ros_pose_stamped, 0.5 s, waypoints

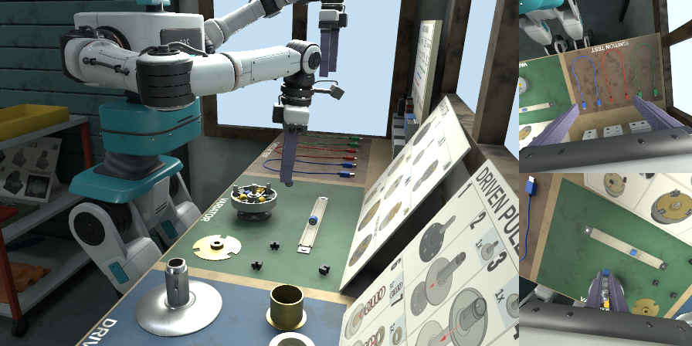R 452 -117 893, -11 2 -99, 33 -94 -6, 13. L 460 300 1081, 0 0 -100, 0 100 0, 128. Base. Camera 680 -951 1217, -31 89 -35, 94 33 0
right_pose: {position: {x: 0.4517, y: -0.1174, z: 0.8932}, orientation: {x: -0.984, y: -0.167, z: 0.052, w: 0.021}}
right_gripper: {position: 0.0129}
left_pose: {position: {x: 0.4598, y: 0.3004, z: 1.0807}, orientation: {x: 0.000, y: -1.000, z: 0.001, w: 0.000}}
left_gripper: {position: 0.1280}
base: {forward: 0.0000, left: 0.0000, turn_left: 0.000}

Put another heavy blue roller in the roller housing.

right_pose: {position: {x: 0.4097, y: -0.1388, z: 0.8755}, orientation: {x: -0.960, y: -0.261, z: 0.096, w: 0.027}}
right_gripper: {position: 0.0000}
left_pose: {position: {x: 0.4599, y: 0.3006, z: 1.0807}, orientation: {x: 0.000, y: -1.000, z: 0.000, w: 0.000}}
base: {forward: -0.0001, left: 0.0000, turn_left: 0.000}
